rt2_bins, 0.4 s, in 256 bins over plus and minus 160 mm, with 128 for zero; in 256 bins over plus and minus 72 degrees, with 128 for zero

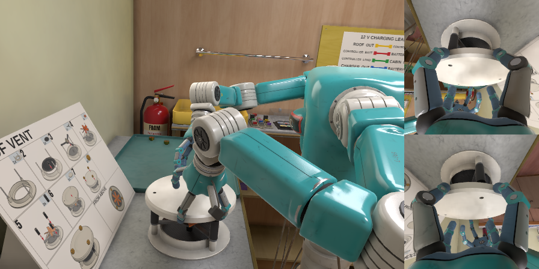R 376 216 134, -10 52 -85, -80 47 39, 98, tips 0 -56 123, 56 0 123, 0 55 124, -56 0 123. L 331 347 133, 26 -45 -85, 30 88 -37, 98, tips 0 56 123, 57 0 123, 0 -56 123, -55 0 123. Base. Camera 170 913 454, 26 -92 -29, -95 -29 6

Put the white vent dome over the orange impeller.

0 128 127 117 129 128 129 87 128 128 128 128 128 128 128 128 128 128 128 128 128 126 117 128 128 129 87 128 128 128 127 128 128 128 128 128 128 128 128 128 128 128
